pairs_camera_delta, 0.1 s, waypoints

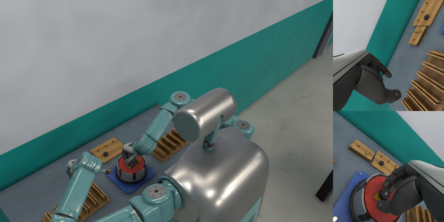R -169 236 1330, -8 78 62, -56 -55 62, 28, tips 15 24 124, 24 69 125, 6 65 124. L -360 277 1119, -31 82 48, 52 57 -64, 21, tips 15 -22 125, 15 -72 126, 6 -43 74. Base. Camera 1142, 9 -78 -62

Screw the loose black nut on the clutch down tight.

R: position x=-1 y=+0 z=+2 rotation rx=+2.4 ry=-23.9 rz=-18.8 grip=+2 thumb thumb_x=+1 thumb_y=-1 thumb_z=+0 index index_x=+0 index_y=+0 index_z=+0 middle middle_x=+0 middle_y=+7 middle_z=+2 | L: position x=-1 y=+0 z=+0 rotation rx=-0.1 ry=+0.0 rz=+0.0 grip=-1 thumb thumb_x=+0 thumb_y=+0 thumb_z=+0 index index_x=+0 index_y=+0 index_z=+0 middle middle_x=+0 middle_y=+0 middle_z=+0 | base forward=+0 left=+0 turn_left=+0.0
